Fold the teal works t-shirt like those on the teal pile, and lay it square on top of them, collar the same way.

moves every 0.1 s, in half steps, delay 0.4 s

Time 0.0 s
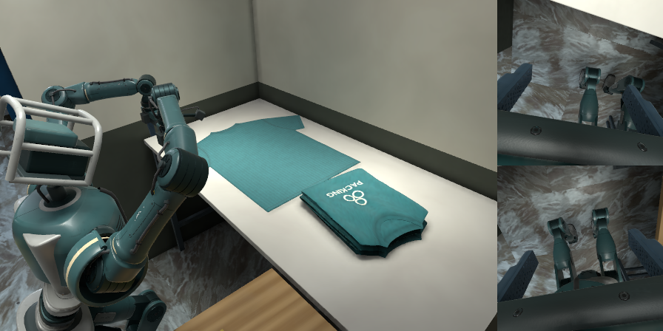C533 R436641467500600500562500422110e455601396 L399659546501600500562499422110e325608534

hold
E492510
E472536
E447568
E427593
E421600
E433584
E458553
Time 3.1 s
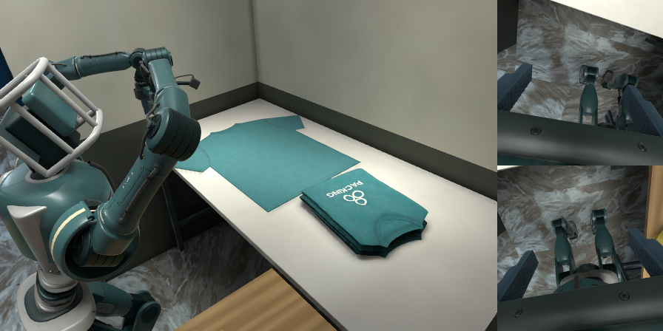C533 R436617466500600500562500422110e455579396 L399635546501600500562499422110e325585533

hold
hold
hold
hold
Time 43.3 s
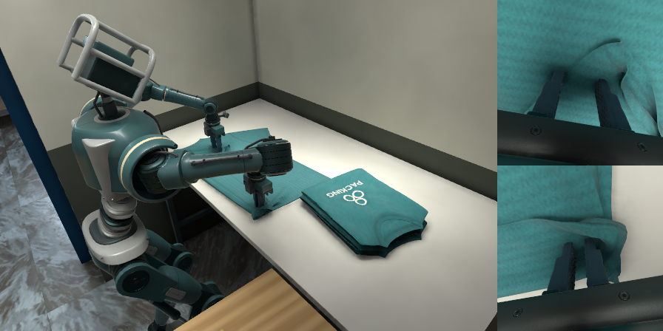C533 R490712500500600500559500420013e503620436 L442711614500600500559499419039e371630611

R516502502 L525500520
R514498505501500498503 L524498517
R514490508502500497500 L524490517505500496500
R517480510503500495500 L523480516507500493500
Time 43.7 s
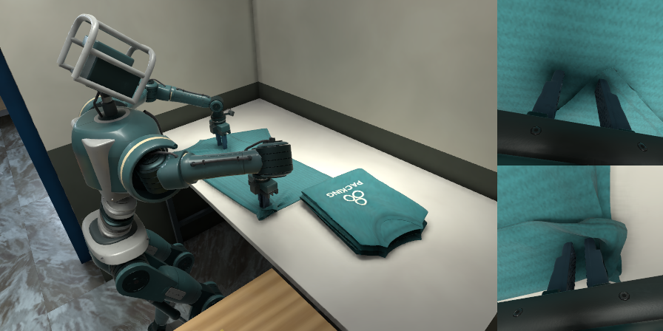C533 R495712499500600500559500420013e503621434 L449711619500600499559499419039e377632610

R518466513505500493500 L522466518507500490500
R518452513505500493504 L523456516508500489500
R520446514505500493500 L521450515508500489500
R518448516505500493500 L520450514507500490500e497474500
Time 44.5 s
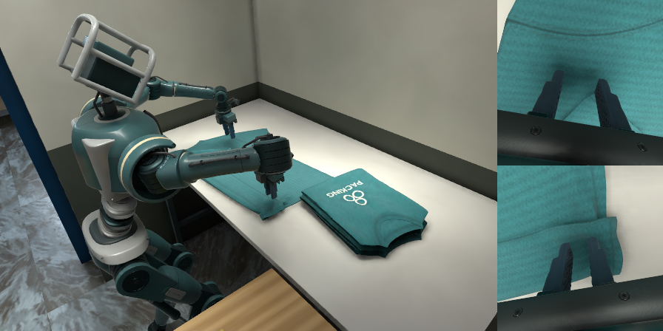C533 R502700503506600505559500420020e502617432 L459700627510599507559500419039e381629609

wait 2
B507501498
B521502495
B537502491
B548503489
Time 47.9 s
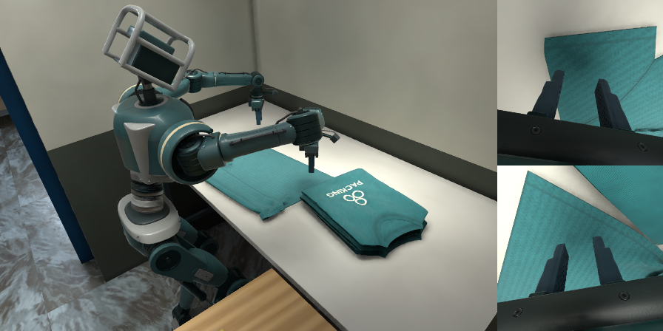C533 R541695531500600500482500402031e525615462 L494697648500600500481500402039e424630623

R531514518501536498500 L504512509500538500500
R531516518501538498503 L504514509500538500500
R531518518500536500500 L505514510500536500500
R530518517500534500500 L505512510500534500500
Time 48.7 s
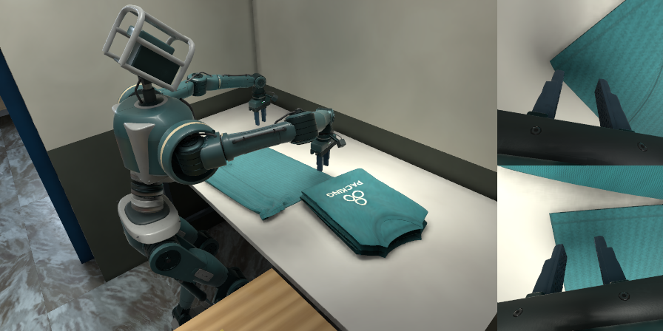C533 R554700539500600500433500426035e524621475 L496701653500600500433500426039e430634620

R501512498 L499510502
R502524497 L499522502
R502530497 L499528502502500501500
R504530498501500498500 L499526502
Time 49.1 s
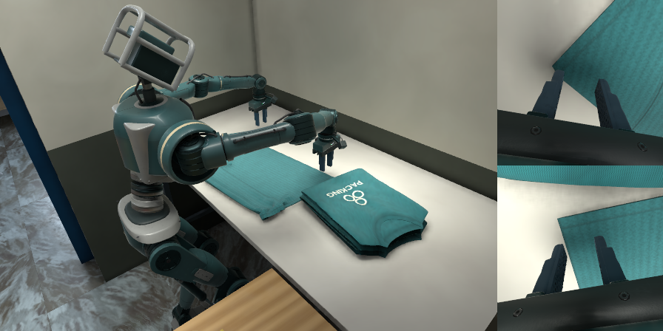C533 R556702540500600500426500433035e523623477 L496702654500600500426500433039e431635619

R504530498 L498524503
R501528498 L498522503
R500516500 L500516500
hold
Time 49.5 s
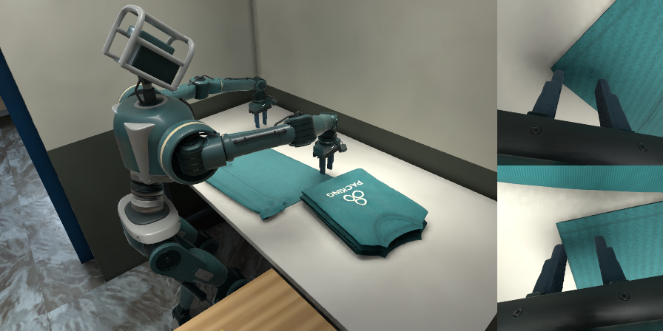C533 R557706540500600500426500433035e523625478 L496705654500600500426500433039e432637618

hold
hold
R500502500 L500502500
R500506500 L500504500
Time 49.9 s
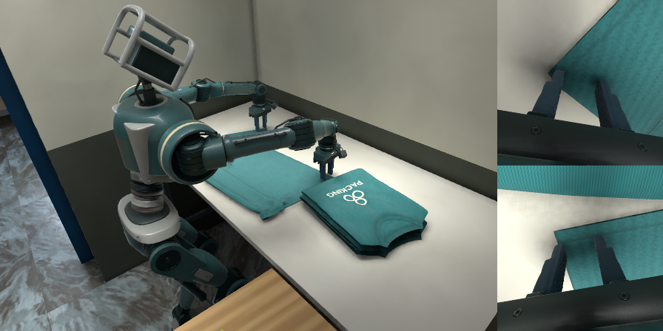C533 R557711540500600500426500433035e523629478 L495710654499600500426500433039e433640617

R500508500 L500508500
R500508500 L500510500
R500508500 L500510500
R500510500 L499508502
R500510500 L500508500
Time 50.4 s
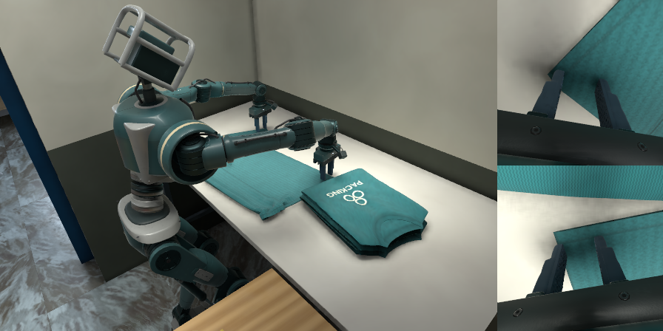C533 R557712539501600500426500433035e523629478 L496710654500600500426500433039e433640616

R500510500 L500510500
R500500500 L500498500
hold
hold
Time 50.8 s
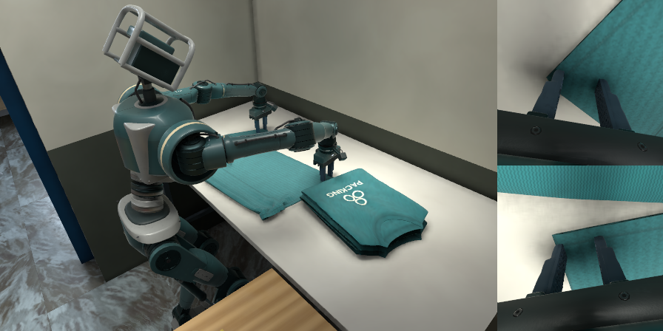C533 R557713539500600500426500433035e523630479 L496712654500600500426500433039e433641616

hold
hold
hold
R500502500 L500502500
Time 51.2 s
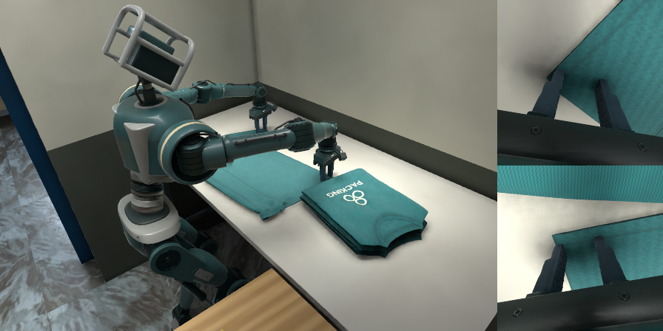C533 R557714539500600500426500433035e523630479 L496712654500600500426500433039e433641616

R500504500 L500504500
R500506500 L500506500
L498508499
R500506500
R500508500 L500508500500500500500
hold
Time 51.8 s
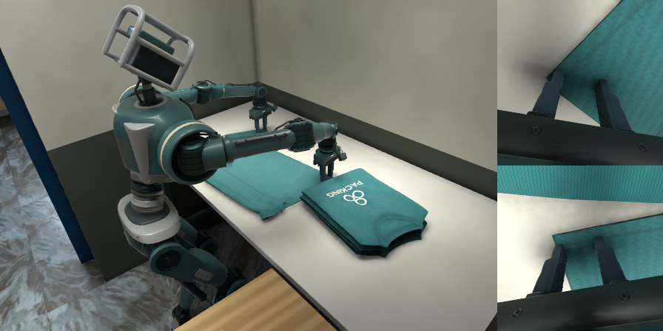C533 R557714539500600500426500433035e523630479 L496713654500600500426500433039e433641615

hold
R498508499500498500495 L498508499500500500496
L497508498
R497508498500500500494 L495508497500500500492
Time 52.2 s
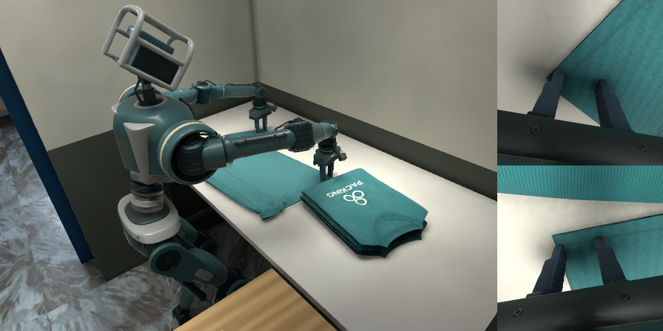C533 R557714539501600500426500433035e523630479 L496713654500600501426501433039e433641616

hold
R497508498500500500495 L497510498499500502495
L495508497
R498508496500500500496 L495508497500500500495
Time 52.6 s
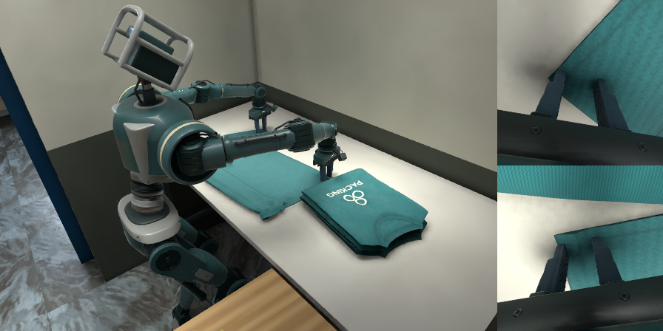C533 R557714539500600500426500433027e523630478 L495713654501600501426501433031e432641617

L495510497
R498508496500500500496 L495508497501500503495
R496508495 L495508497
R498508496500500500496 L497510498500500500495
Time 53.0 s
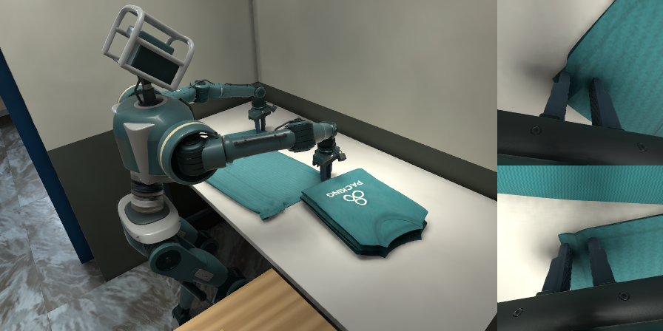C533 R556714539500600500426500433018e523630478 L495713653500600500426500433021e431641618

R496508495 L495508497
R498508496500500500497 L495508497499500502497
R498508496 L495510497
R498508496 L495510497499500502495
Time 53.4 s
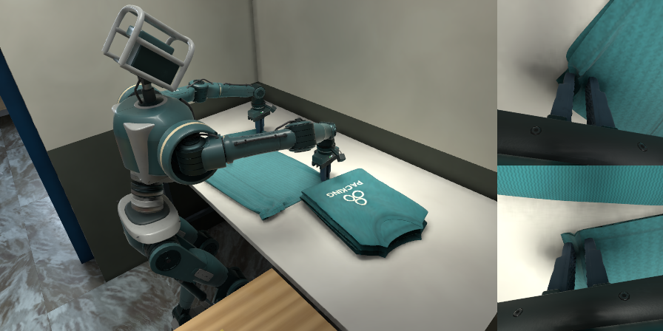C533 R556714538501600500426501433013e524629477 L494713653500600501426501433015e429640619

R496508495 L493508496
hold
R498508496499500502490 L497510498
hold
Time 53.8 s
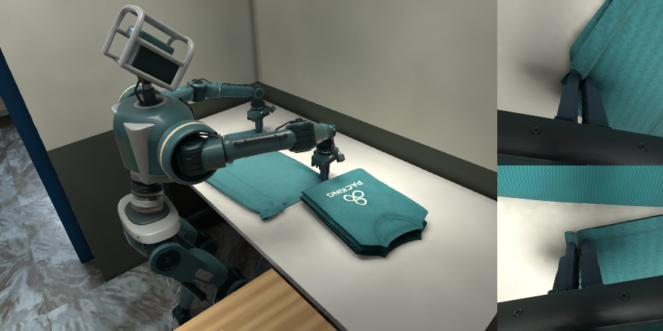C533 R555714538501600501426501433005e524629476 L493713652500600501426501433005e428640620

hold
hold
R499510497
hold
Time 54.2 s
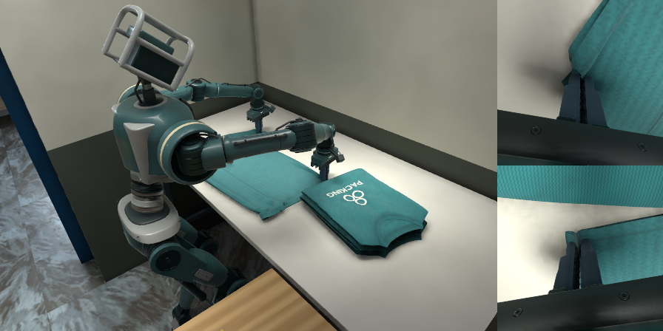C533 R554714537501600501426501432005e524629475 L493713652500600501426501433003e427640621

L497508498
hold
R499508497
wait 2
R499504497 L497492498
R498498496 L493476496
R498492496 L493466496
R499488494500502500500 L493462493
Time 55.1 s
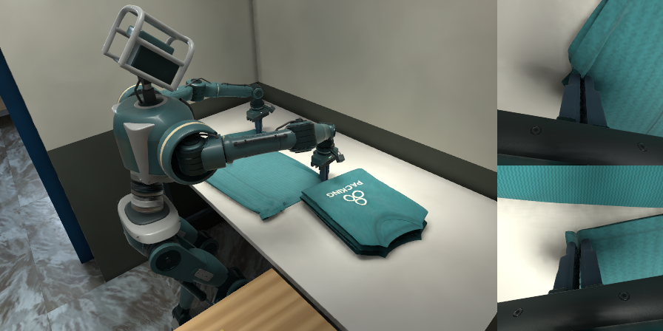C533 R554714537501600501426501433005e524629475 L493713652500600501426501433003e426640621

R498488496 L489462491
R497488498 L489462491
R495486497 L488464490499502502500
R496488495 L487466487
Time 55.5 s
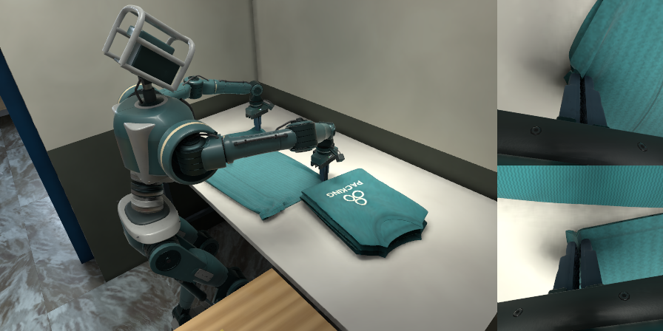C533 R554713537500600500426500432005e524628475 L492708651500600500426500433003e424637623

R496490495499500502500 L485464486
R496488495 L484464485
R494488494 L480464483e473476513
R493488493e503494495 L477464480e469474511
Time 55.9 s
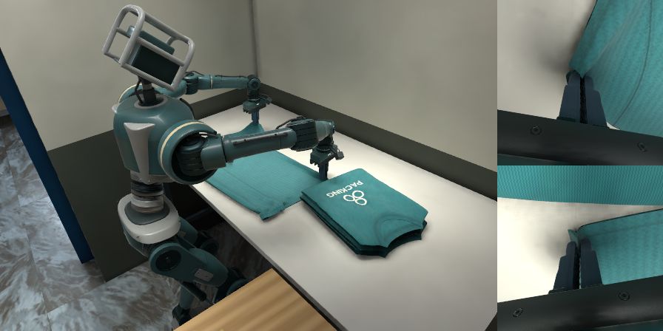C533 R553710536500600500426500433005e524626473 L489700649500600500426500433003e419633626

R493488493e501488491 L476462478
R493490493e501490491 L475466477
R493490493 L473468476
R491492492 L471474475
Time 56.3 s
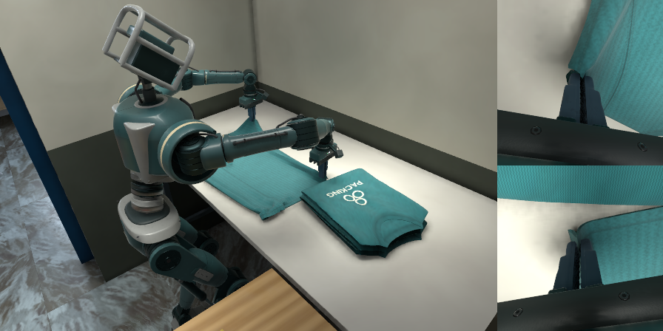C533 R552707535500600500426500433005e525624471 L485691645499600501425500433003e413628628

R491492492 L469474471498500499500
R489494491 L466478469
R488494490 L462480466
R486494489 L460480463
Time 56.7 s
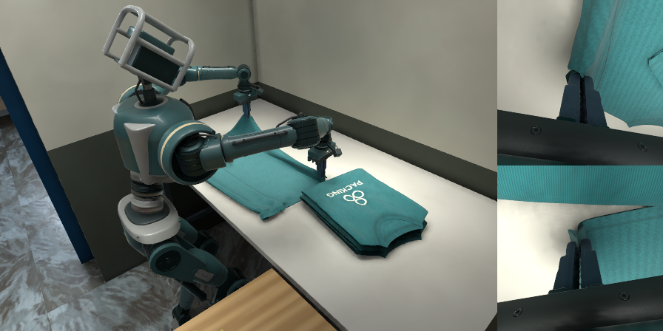C533 R551705534500600500426500433005e525622469 L479684640499600501425500433003e406624630

R486494489 L458482461
R487496487 L456484460e460492503
R489498488 L456488460e461490501
R489498488 L456494460
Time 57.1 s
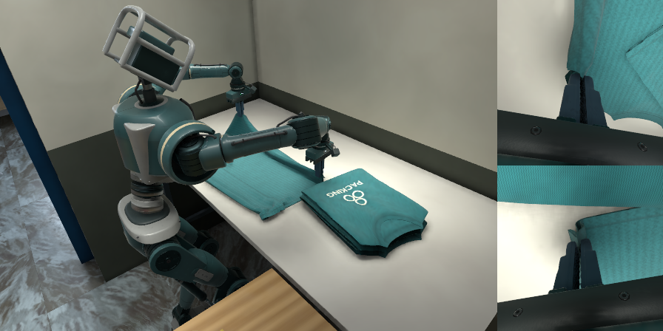C533 R548704531500600500426500433005e525621466 L471679633500600501425500433003e397623632

R487500487 L456500460
R486500489 L456504460
R484504488 L455510459
R485506486 L453514458
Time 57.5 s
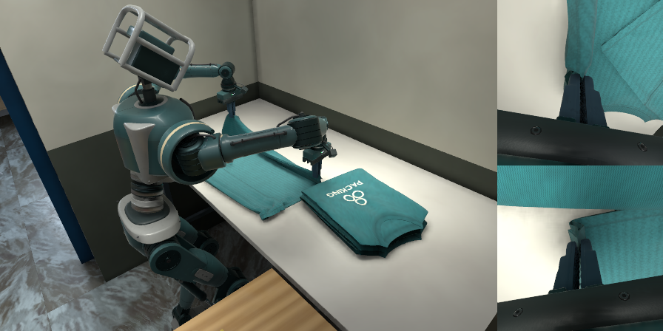C533 R545703529500600500426500433005e525619463 L462676624500600501425501434003e388621633

R487506487 L455516459
R488506490 L458518461
R489506491 L462520466497500501500
R491506492 L467522470
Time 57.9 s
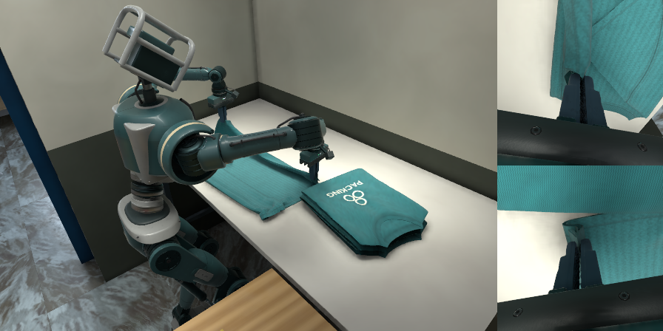C533 R542703526500600500426500433005e525618460 L452677615500600501425501433003e380622633

R493506493 L472524473499500502500
R494506494 L476524478498500503500
R496506495 L479526482497500505500
R495506497 L479528482
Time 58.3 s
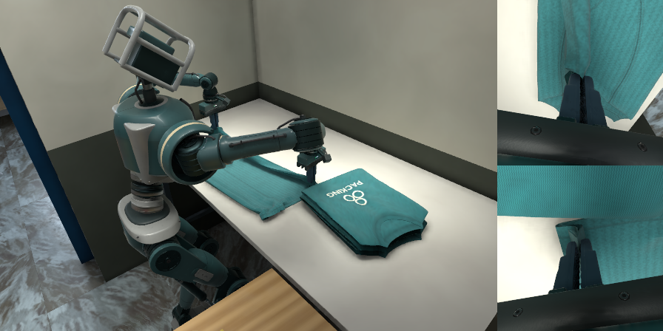C533 R540704524500600500426500433005e525618457 L444681608500600500425500433003e373624632

R495508497 L480532483496500502500e492504497
R495506497 L482534484496500502500e494502498
R498506496 L485536486
R498508496 L486540489498500503500
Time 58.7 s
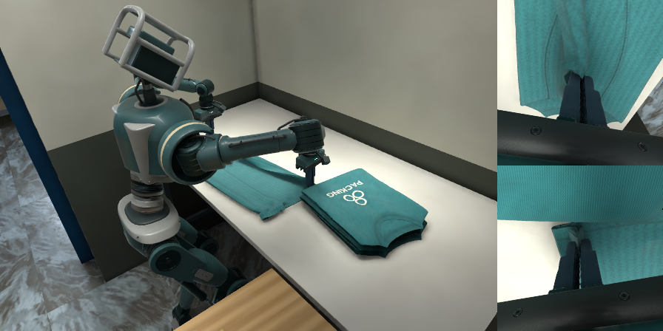C533 R539706523500600500426500433005e525619456 L438687603497600499425497433003e370626631

R497508498 L489542491
R498506499 L493540493498500503500
L498524496
L498508499
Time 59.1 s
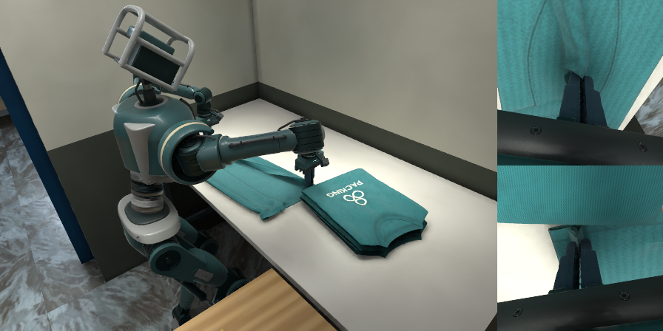C533 R538707522500600500426500433005e525619456 L435695599496600497426495433003e369628631

R500500500
hold
hold
hold
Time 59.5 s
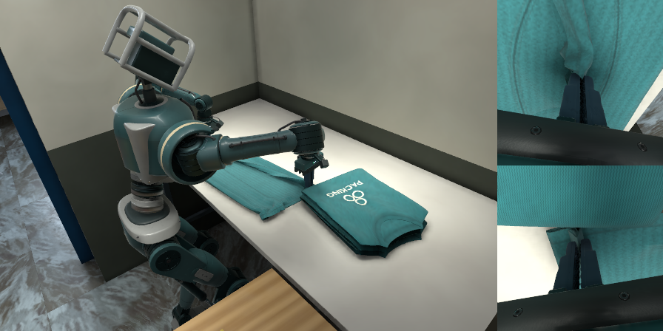C533 R538708522500600500426500433005e525620456 L434702598494600496426493434003e370630631

R499506502 L498512499
R499510502 L498524496
R500510500 L496528495497500501500
R500510500 L494526494
R497508501 L494520494
R497506501500500500510 L496512495500498500510
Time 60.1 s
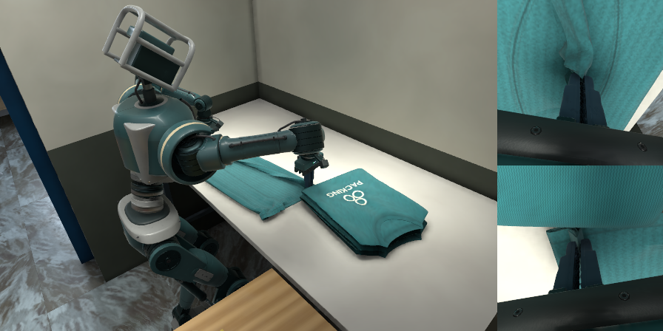C533 R537708522500600500426500433005e525620456 L433702598494600496426493433003e370630631

R498504499499500502503 L496508495499500502504
R499504497499500502507 L496506495497500501504
R498502496 L497502498
R497502498 L495502497499500502507
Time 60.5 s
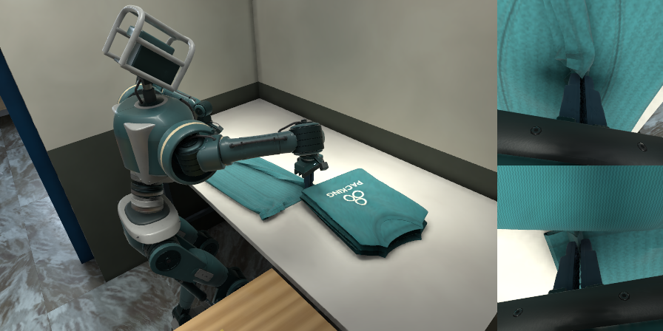C533 R537711522500600500426500433005e525621456 L432708597494600494426492434003e371632631

R495502497 L496502495
R494502494500500500511 L496502495499500502506
R494500494 L495500497
R496500495 L493500496
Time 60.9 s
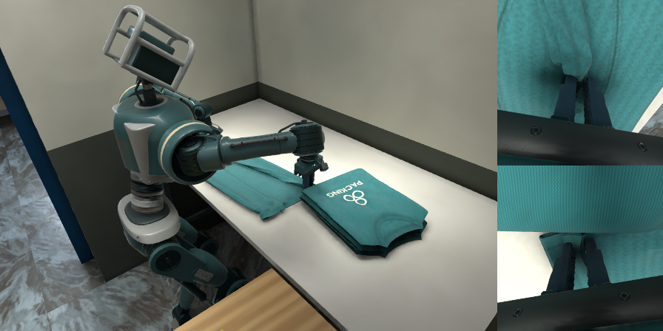C533 R537711522499600499426499433015e525621456 L432709596494600493426491433011e370632631

R494500494 L493500493
R491500492 L491500492499500502500
R489500491 L488500490498500503500
R489500491 L485500486
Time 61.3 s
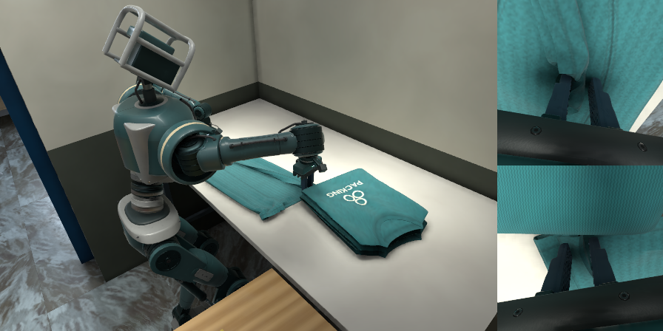C533 R536712521499600500426499433023e525621455 L431710595493599493426490433022e370632631

R486500489 L482500484496500502500
R485500486 L482500484
R485500486 L480500483499500502500
R485500486 L479500482498500503500
